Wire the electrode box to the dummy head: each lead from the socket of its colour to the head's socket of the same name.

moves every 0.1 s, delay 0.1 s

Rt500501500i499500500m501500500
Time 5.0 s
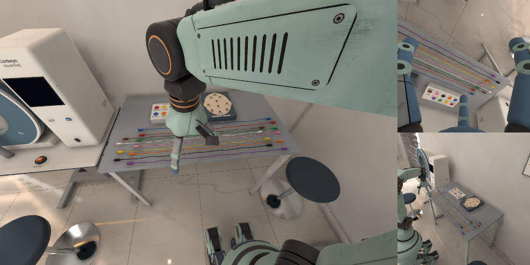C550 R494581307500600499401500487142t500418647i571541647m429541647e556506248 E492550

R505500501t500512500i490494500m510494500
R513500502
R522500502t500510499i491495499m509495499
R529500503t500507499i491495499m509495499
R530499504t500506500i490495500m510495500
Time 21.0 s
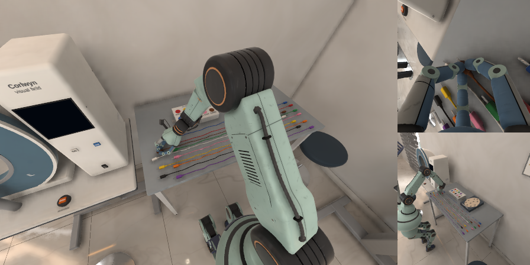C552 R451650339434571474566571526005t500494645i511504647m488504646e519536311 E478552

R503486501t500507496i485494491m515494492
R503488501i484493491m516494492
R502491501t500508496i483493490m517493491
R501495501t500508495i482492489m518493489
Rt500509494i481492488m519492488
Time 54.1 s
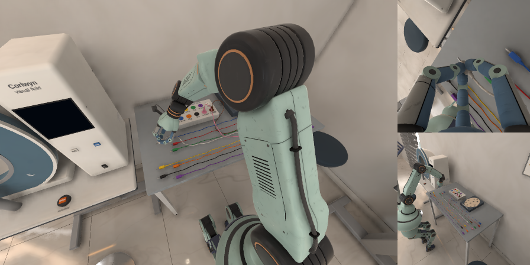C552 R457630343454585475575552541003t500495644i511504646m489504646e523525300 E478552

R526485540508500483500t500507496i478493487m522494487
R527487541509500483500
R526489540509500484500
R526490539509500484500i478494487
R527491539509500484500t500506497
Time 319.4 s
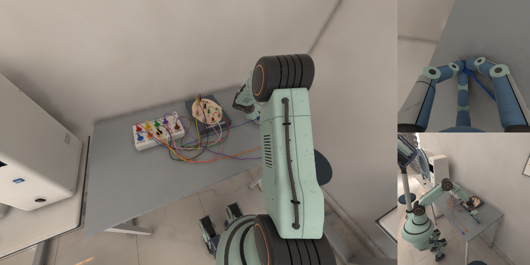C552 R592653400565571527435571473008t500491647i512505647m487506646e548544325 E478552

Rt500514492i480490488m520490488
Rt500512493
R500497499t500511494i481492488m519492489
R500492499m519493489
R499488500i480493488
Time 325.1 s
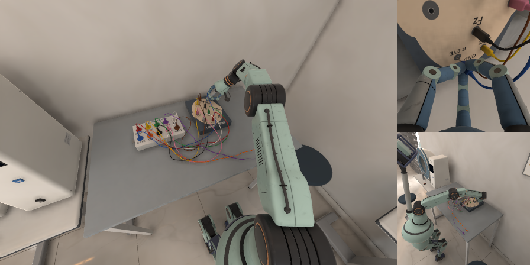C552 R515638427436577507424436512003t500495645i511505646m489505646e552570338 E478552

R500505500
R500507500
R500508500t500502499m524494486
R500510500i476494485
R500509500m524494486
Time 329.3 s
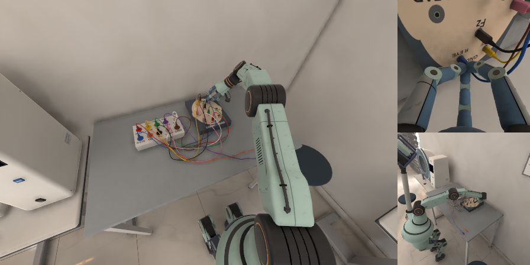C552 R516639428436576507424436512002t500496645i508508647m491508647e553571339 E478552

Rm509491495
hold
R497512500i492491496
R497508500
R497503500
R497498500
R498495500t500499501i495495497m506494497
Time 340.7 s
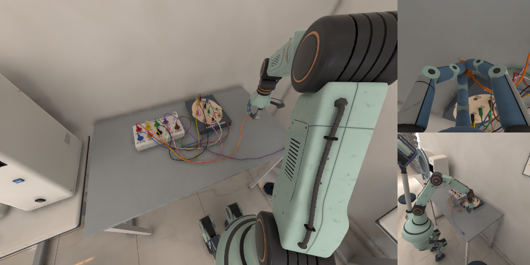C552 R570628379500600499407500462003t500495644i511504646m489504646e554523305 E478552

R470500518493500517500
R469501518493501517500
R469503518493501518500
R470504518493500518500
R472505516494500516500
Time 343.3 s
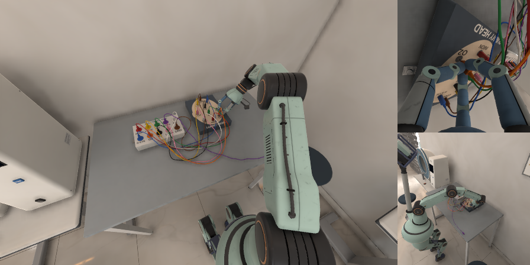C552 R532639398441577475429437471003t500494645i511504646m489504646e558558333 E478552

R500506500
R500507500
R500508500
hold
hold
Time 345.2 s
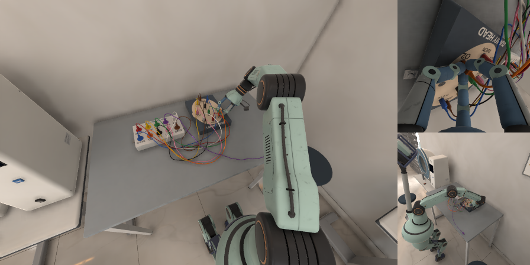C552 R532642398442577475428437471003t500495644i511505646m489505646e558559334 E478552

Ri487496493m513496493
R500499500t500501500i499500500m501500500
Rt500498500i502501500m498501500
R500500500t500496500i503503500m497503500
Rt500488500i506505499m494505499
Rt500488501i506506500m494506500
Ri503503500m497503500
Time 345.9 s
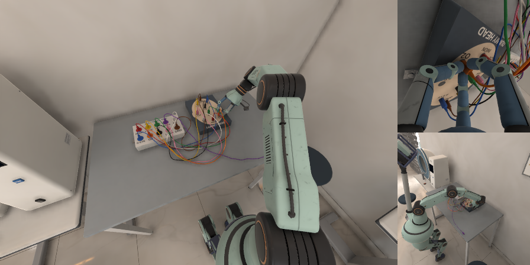C552 R532641398441577476428437471013t500489645i515507646m485507646e558559334 E478552

Rt500496502i500501501
R501499500t500495502
R501498500
R501496500t500495502
R502494501t500495502
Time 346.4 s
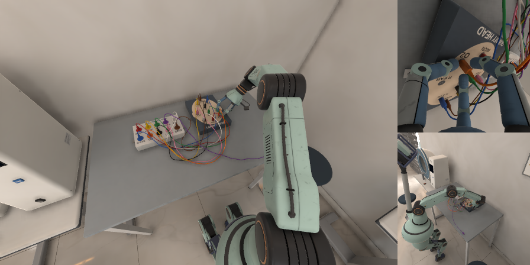C552 R532641398441577475428437471023t500482646i517510647m482510646e558559334 E478552

R506492501t500498501
R512490500501500499500t500501500
R518489497502500496500
R522490491503500492500
R524491486504500488500
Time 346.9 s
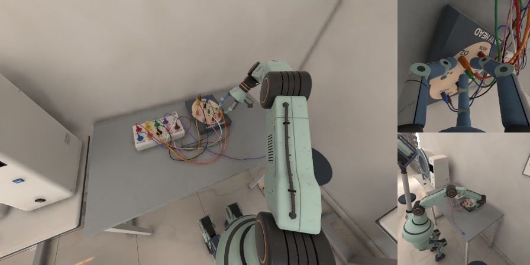C552 R536637398443578476428438470025t500479647i517510647m482510646e560556332 E478552

R527492482506500485500
R529493479507500483500
R529495477506500482500
R528497476506500482500
R527498476506500483500
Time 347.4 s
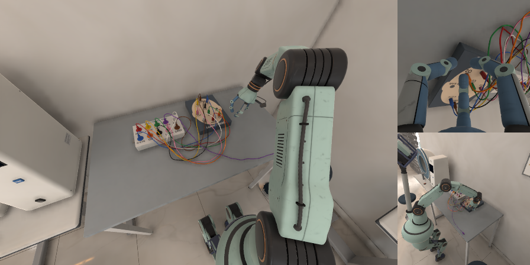C552 R553633388467593487414464465024t500479647i517510647m482510646e558537320 E478552

R527498475507500483500
R527499475507499482500
R526500475506499482500
R526502475506500482500
R526503475506501482500
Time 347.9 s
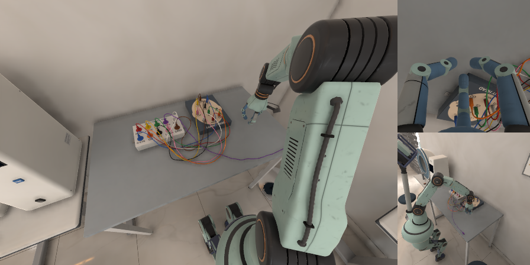C552 R569633375498600500408498462024t500479647i517510647m482510646e554523304 E478552

R526503474506500483500
R525504475506500483500
R524505476506500483500
R521505478505500485500
R519505480505500487500
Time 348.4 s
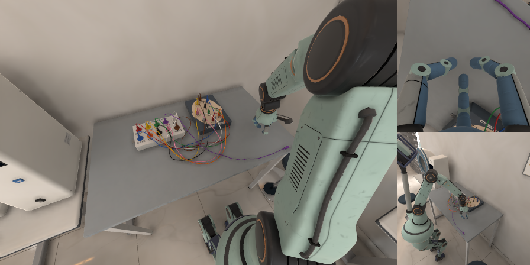C552 R584635362529595512412531464024t500479647i517510647m482510646e551516293 E478552

R517505483505500488500
R515505484504501489500
R514505486503501490500
R513505487503500491500
R513506487503500491500
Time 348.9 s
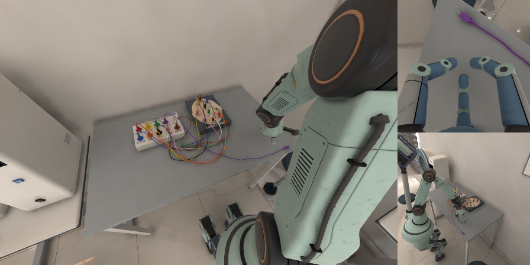C552 R593637354547586519420551468024t500479647i517510647m482510646e550514290 E478552

R513506488503500491500
R512506489503500492500
R511507490503500493500
R509507491503500493500
R508507493502501494500
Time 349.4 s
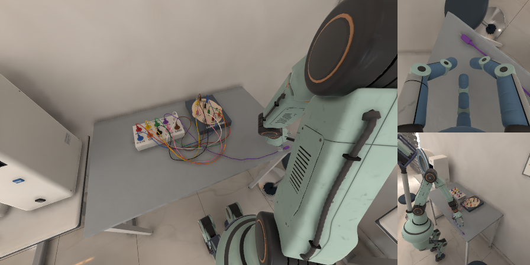C552 R601640347560576525430565471024t500479647i517510647m482510646e550516293 E478552

R507508495501501496500
R506509496501500498500
R503507498
R501503499
hold
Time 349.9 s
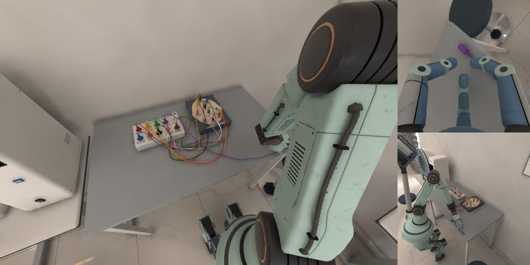C552 R604644344565571526434570473024t500479647i517510647m482510646e552519298 E478552

hold
hold
R506501501
R511503502
R516506504
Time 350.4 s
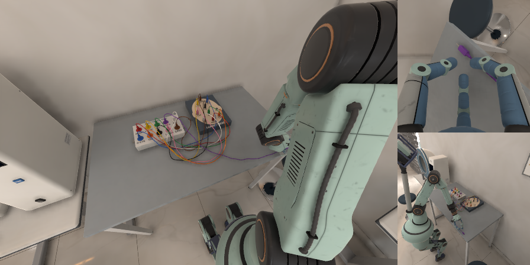C552 R606645344565571526434570473024t500479647i517510647m482510646e552519298 E478552

R519507504
R519508504
R517509504
R511511503
R504512502
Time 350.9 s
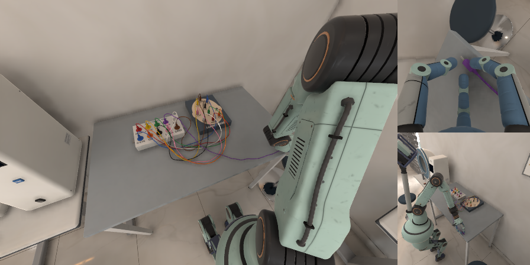C552 R615649347565571526434570473024t500479647i517510647m482510646e558523303 E478552

R501510500
R500507500
Rm500501501
Ri501503501
Ri501505501m500504502
Rm500505502
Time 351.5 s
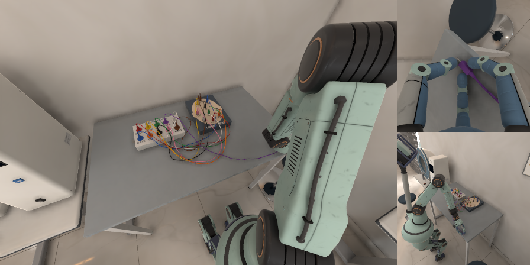C552 R616652347565571527434570473022t500479647i517507646m483507646e560525307 E478552

Rt500506499i496502501m503502501
Ri496501501m504501501
Rt500506500m504501501
Rt500504500i496500501m504500501
Rt500504500i496500501m504500501
Rt500505500i500503501m500503501
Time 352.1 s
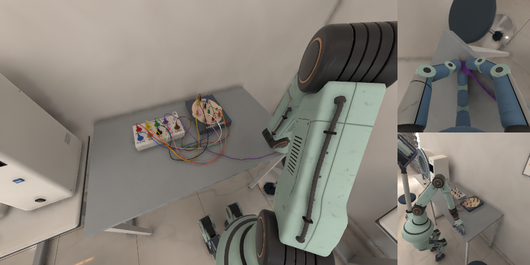C552 R616653347565571527434570473011t500487647i513505646m487504646e560526307 E478552

Rt500505500m500503500
Rt500505500
Rt500503498i493499498m507499498
Rt500507495i486494493m514494493
Rt500512492i480490488m520490488
Rt500513492i480491488m520491488
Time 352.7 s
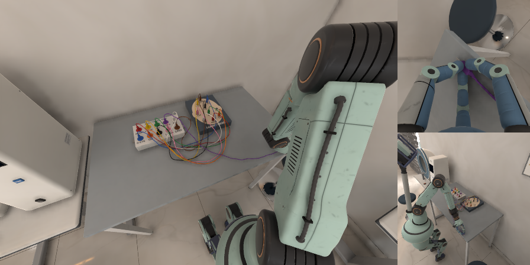C552 R616653347565571527434571473007t500491647i512505646m488505646e560526307 E478552

hold
R499497500m520493488
R499493500i480493488
R499489500t500509495
R499485499
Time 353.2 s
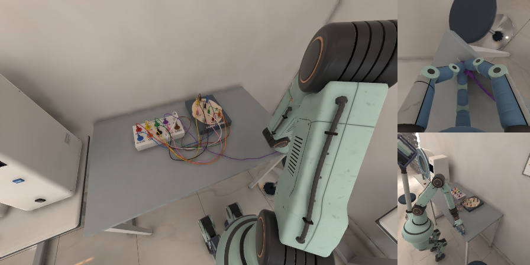C552 R616651347565571527434570473003t500494644i511503646m489503646e559525306 E478552

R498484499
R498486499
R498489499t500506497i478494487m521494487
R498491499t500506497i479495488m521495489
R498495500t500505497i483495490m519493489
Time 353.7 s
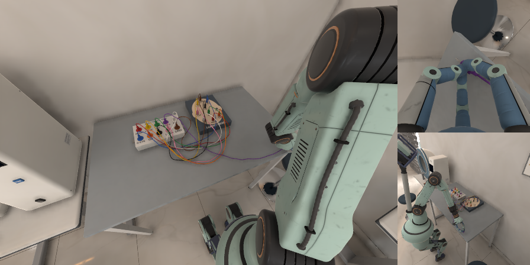C552 R615644347565571526434570473000t500498642i509500644m490502646e557520299 E478552

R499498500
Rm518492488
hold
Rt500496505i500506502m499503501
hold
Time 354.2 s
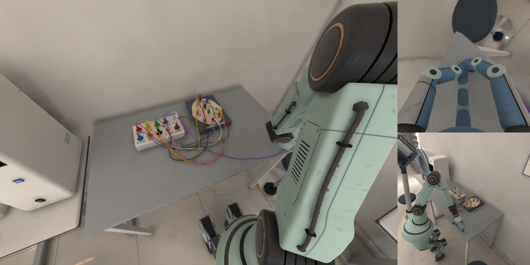C552 R614643346565571526434570473000t500499642i510500645m491503646e556519298 E478552

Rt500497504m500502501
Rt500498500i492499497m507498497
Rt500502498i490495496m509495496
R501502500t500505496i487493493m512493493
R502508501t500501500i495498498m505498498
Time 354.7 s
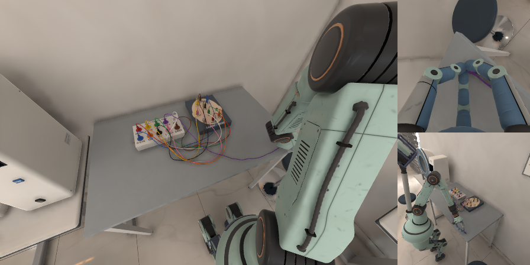C552 R614643346565571526434570473000t500495645i509504647m491505646e556519298 E478552

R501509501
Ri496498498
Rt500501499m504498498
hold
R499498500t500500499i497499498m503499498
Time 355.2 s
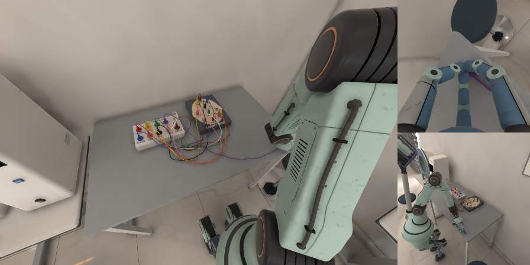C552 R615645347565571526434570473000t500495646i508504647m492505646e557520300 E478552

R497495500t500494500i502502499m498502499
R492493498t500487501i508505500m493505500
R486493497t500486501i509506500m491506501
R483495497t500491501i507504501m493504501
R483499497
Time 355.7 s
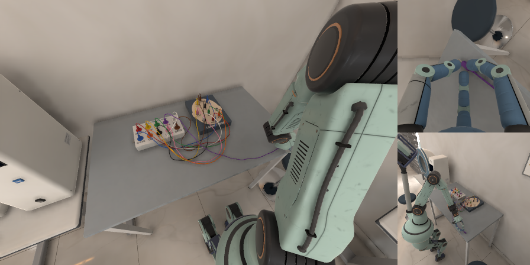C552 R611642346565571526434570473016t500483646i514508646m487508646e555518298 E478552

R487502498
R492505499
R496505499
R498503500
hold
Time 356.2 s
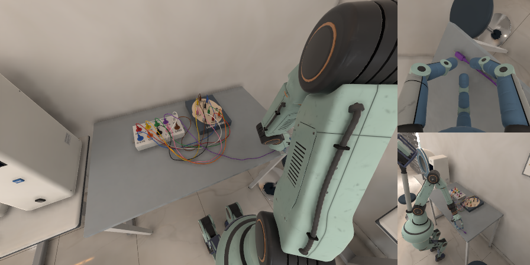C552 R605643345565571526434570473023t500480647i517510647m483510646e552518298 E478552

hold
R505502503500498500500
R509504506500497500500
R513506509500495500500
R517507511500494500500
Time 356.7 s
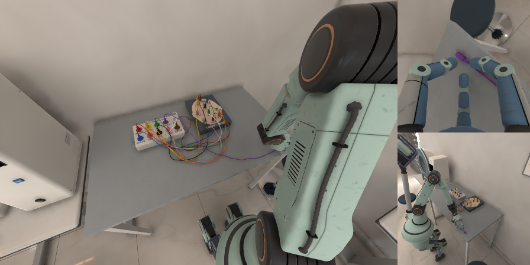C552 R607645346565571528435570472023t500480647i517510647m483510646e553519299 E478552

R517508511501494500500
R515510509501494500500
R510512506500496499500
R504512503500498499500
R501510501500499500500
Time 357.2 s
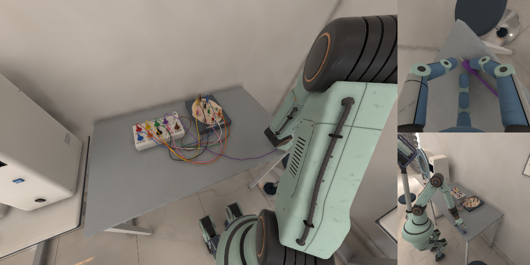C552 R614649351562571534438570466023t500480647i517510647m483510646e559524305 E478552

R500507500
R500505499
Ri501503501m499503501
Ri501505501
Ri502506501m499505502
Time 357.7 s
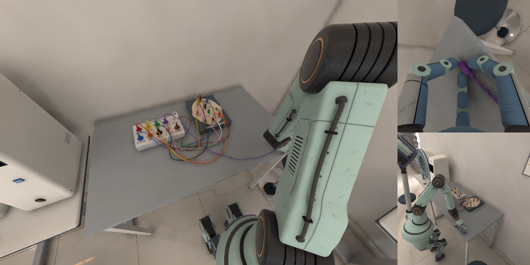C552 R615652352561571535439571465021t500480647i516506646m483506645e561526307 E478552

Rt500505500i497502502m503502502
Ri497501501m503502501
Rt500505500i496501501m504501501
Rt500505500i495500501m505501501
Rt500505500m505501501
Rt500505500i500503501m500503501
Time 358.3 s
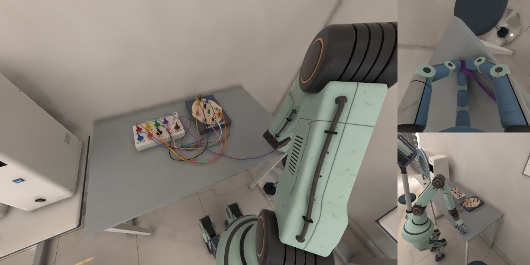C552 R615653352561571535439571465011t500487647i512504646m487504646e561526307 E478552

Rt500505500m500504500
Rt500501499i496501499m504502499
Rt500506496i489497495m511497495
Rt500511493i482493491m518493491
R500501500t500514492i479491488m521491488
R500497500
R500493500i480492488
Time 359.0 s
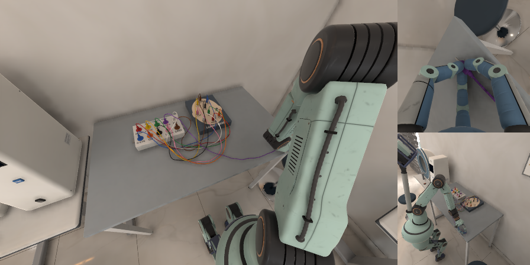C552 R615653352561571535439571465005t500492645i511503646m488503646e561526307 E478552

R500488500t500509495i479492487m521492487
R499485499
R498484499
R497486499
R497488499
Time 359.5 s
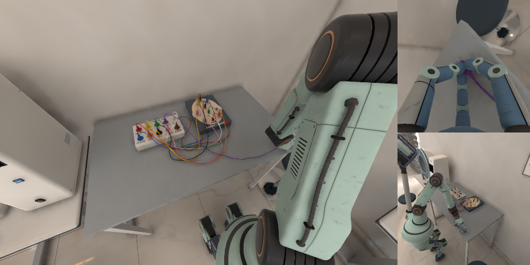C552 R615647351561571535438571465003t500494644i511503646m489503646e559521302 E478552

R498491499
R499495499t500508496i478492487m522493487
hold
hold
hold
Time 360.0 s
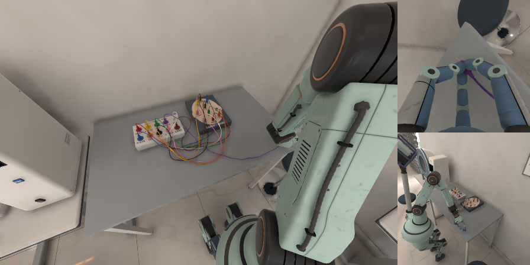C552 R613642351561571535438571465003t500494644i511503646m489503646e557519298 E478552

R499496501i477493486
R497491503500500501500
R495489505499501503500
R493490506498501505500t500507496i478493486m522494487
R491491508498501506500
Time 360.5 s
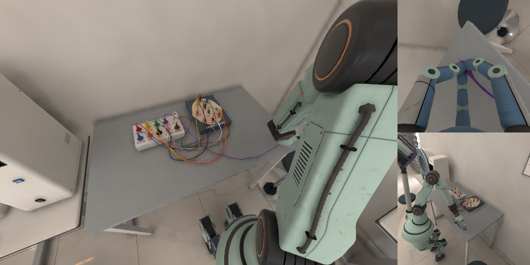C552 R612640352560572534437569465003t500494644i511504646m489503646e556517295 E478552

R489492510498501506500
R489492510498500506500
R489493510497500506500i477494486
R489494510497501506500m523494487
R489494510498501506500
